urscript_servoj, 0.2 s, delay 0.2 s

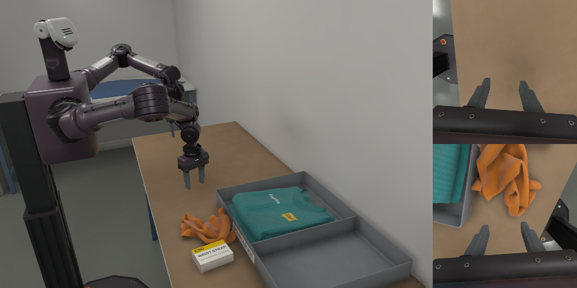R joints 110 37 -124 106 -66 10 45, 464 -180 973, -1 -1 -100, -93 -36 2, 54. L joints 115 39 -120 101 -73 16 59, 495 200 1032, 0 0 -100, 100 0 0, 49. Torso joints 796. Base. Camera 206 -1320 1645, 27 87 -40, 95 -32 -5
servoj([1.9284, 0.6392, -2.1723, 1.8432, -1.1445, 0.1766, 0.7887]) # right
rq_move(130) # right
servoj([2.0012, 0.6845, -2.0913, 1.7553, -1.2754, 0.2803, 1.0225]) # left
rq_move(141) # left
set_torso([0.796])
set_base([0.000, 0.000, 0.0000])

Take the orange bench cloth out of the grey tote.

servoj([1.9239, 0.5810, -2.2334, 1.7757, -1.0904, 0.1948, 0.5105]) # right
rq_move(137) # right
set_base([0.000, 0.000, -0.0001])
